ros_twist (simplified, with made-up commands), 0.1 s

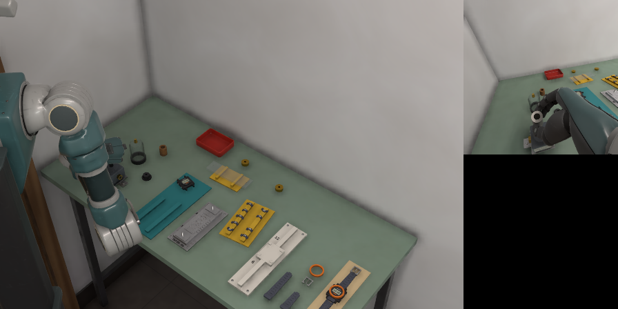R 445 -154 928, 63 20 -75, 30 -95 -1, 18, tips 14 30 124, 24 63 125, 7 63 125, -10 43 56, -22 42 51. Base. Camera -1029 -466 2241, 73 -3 -68, -6 -100 -2

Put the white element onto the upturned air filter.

twist: {linear: {x: 0.010, y: -0.001, z: -0.059}, angular: {x: 0.00, y: 0.00, z: 0.00}}
gripper: {position: 0.004}
thumb: {thumb_x: 0.000, thumb_y: 0.000, thumb_z: 0.000}
index: {index_x: 0.000, index_y: 0.000, index_z: 0.000}
middle: {middle_x: 0.000, middle_y: 0.000, middle_z: 0.000}
ring: {ring_x: 0.000, ring_y: 0.000, ring_z: 0.000}
little: {little_x: 0.000, little_y: 0.000, little_z: 0.000}
cmd_vel: {linear: {x: 0.000, y: 0.000}, angular: {z: 0.00}}
